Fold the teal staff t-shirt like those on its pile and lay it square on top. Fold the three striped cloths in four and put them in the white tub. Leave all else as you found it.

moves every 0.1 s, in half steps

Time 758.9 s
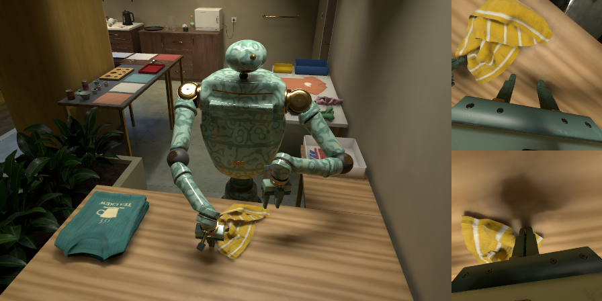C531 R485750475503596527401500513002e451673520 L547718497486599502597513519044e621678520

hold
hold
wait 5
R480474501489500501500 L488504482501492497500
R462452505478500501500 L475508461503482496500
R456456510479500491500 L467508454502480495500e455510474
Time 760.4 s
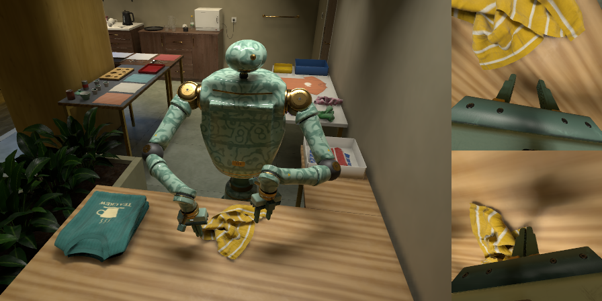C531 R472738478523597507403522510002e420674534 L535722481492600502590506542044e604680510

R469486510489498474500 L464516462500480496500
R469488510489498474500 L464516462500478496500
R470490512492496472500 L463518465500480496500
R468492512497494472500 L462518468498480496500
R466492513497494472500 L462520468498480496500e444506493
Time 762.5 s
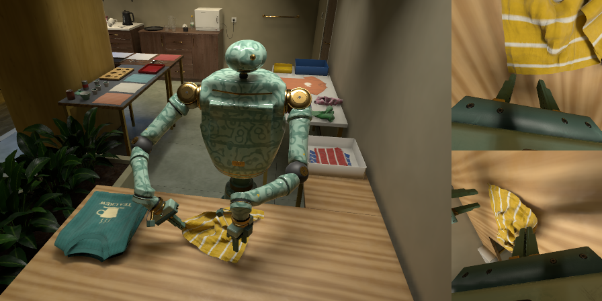C531 R456733483564577500423564499002e405675552 L513738461500600501559499580044e570680504

L480548484498474501500
L484556486500476500500
L491546491500484500500
L496530497
L500520500
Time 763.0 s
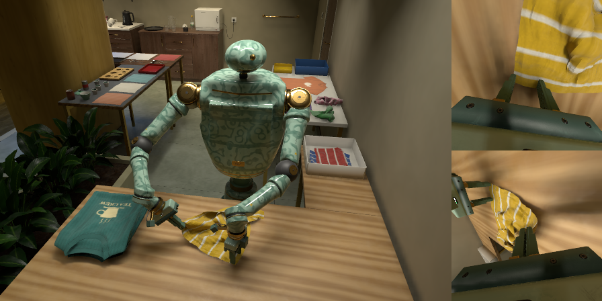C531 R456733483564577500423564499002e405675552 L509750458500600501545499589044e561679505

L501514502
hold
L501504502500500500497
hold
hold
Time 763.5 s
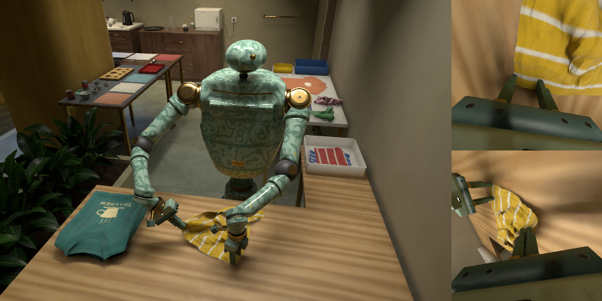C531 R456733484564577500423564499002e406675552 L509751458500600500545500589041e561679506

hold
hold
L503504505500500500492
L505504509500500500490
L506504511500500500494
L505504509500500500490
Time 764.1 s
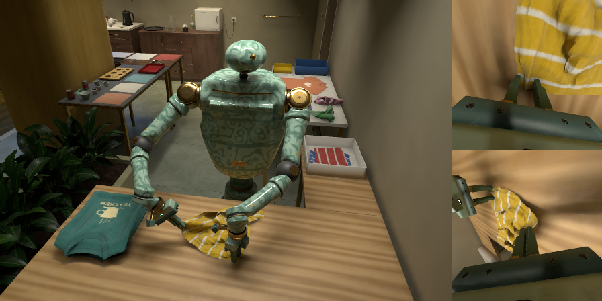C531 R456733484564577500423564499002e405675552 L509751459500600500545501589021e562680506

L505504509
L505504509502500499490
L506504511502500499490
L507504510500500500494
L508504511500500500494
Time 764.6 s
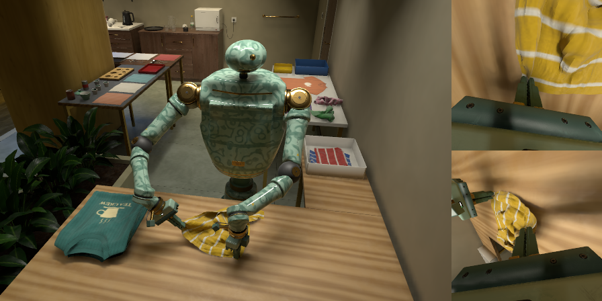C531 R456733484564577500423564499002e405675552 L510751461500600500545501589003e565681507

L508504511
hold
L503504505
hold
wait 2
R503478501487494498500 L513472507496496502500
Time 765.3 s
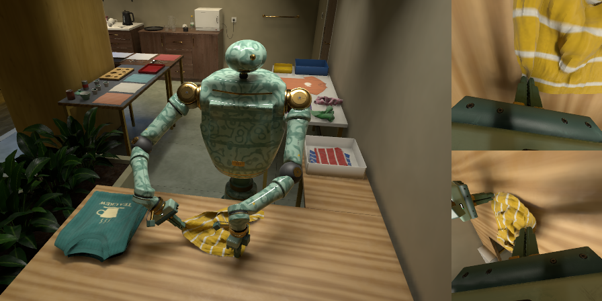C531 R456733484564577500423564499002e405675552 L511751462500600500545501589003e566682508

R505456502477486494500 L522440511492492506500
R506442503471484493500 L526420511490492510500
R505442502469486494500 L525420509490492507500
R504442500469486494500 L523420508490490507500
R505442497472484494500 L523420508489490508500
